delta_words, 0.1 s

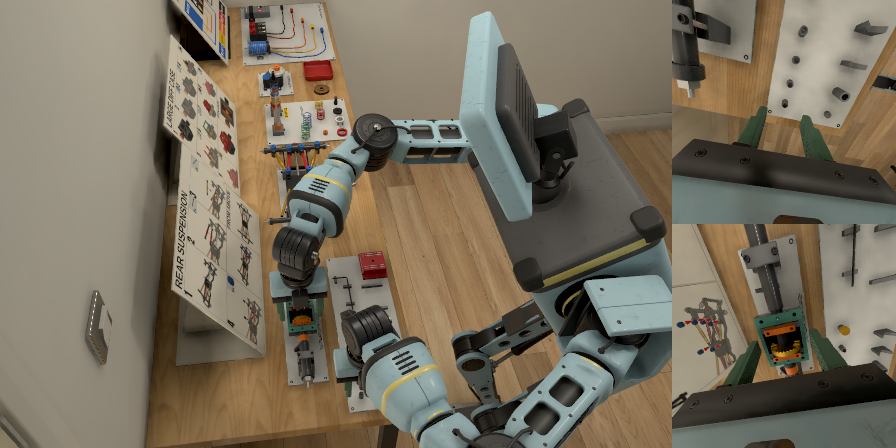R -70 1070 746, 1 100 0, 99 -1 14, 68. L 57 1097 584, 0 100 0, 99 0 13, 46. Base. Camera 1147, 0 73 68, 100 0 0

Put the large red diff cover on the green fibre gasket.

R right 3 up 13 away 3 L right 0 B500500500
